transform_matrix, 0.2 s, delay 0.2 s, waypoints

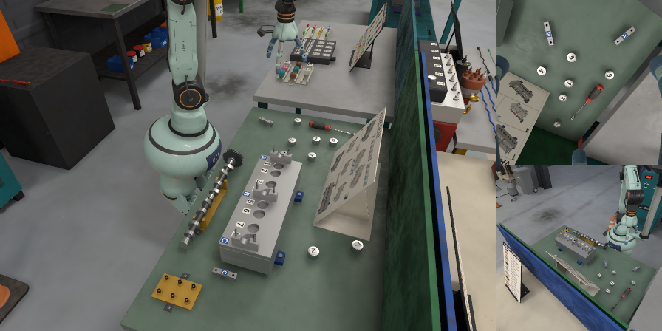R 296 180 390, 0 0 -100, 0 100 0, 142, tips 0 -82 147, 71 41 147, -71 41 147. Base. Camera 585 -1018 945, -26 70 -66, 94 33 -2
matrix: -1.000 0.000 0.000 0.296 0.000 1.000 -0.001 0.180 0.000 -0.001 -1.000 0.390; gripper: 0.142; thumb: 0.000 -0.082 0.147; index: 0.071 0.041 0.147; middle: -0.071 0.041 0.147
base: 0.000 0.000 0.000

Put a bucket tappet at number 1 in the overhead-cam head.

matrix: -1.000 0.000 0.000 0.296 0.000 1.000 0.000 0.180 0.000 0.000 -1.000 0.390
base: 0.000 0.001 0.000
